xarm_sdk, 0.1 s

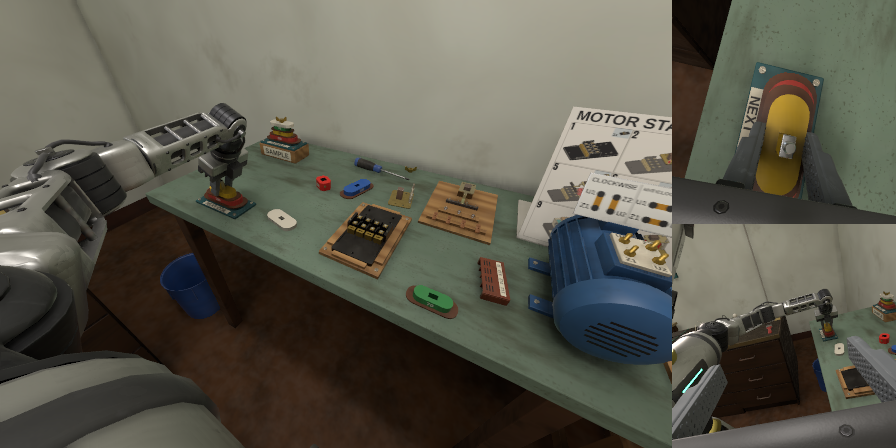R 352 -155 380, -10 99 -7, 99 10 -3, 110. L 451 635 54, -2 45 -89, 100 4 0, 34. Base. Head 33 39. Camera 112 46 411, 65 42 -63, 54 -84 0
right.set_servo_cartesian([352.2, -154.5, 379.8, -155.4, -85.3, 71.2])
right.set_gripper_position(850)
left.set_servo_cartesian([450.7, 634.8, 53.8, 179.9, -26.9, 92.5])
left.set_gripper_position(263)
base.move(0.0, 0.0, 0.0)
head.move(32.7, 39.0)

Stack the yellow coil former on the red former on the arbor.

right.set_servo_cartesian([352.4, -154.6, 379.8, -155.2, -85.3, 71.0])
left.set_servo_cartesian([450.7, 634.9, 51.8, 179.9, -26.9, 92.4])
left.set_gripper_position(457)
head.move(32.7, 38.9)
